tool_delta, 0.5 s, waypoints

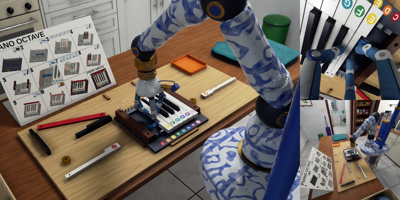R -5 691 872, 9 100 2, -76 8 -64, 26, tips 0 -21 147, 18 10 147, -18 10 147. Base. Camera 765, -1 59 81, 100 2 0

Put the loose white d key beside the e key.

R502476481499500512499t500499500i500500500m500500500 B500500500
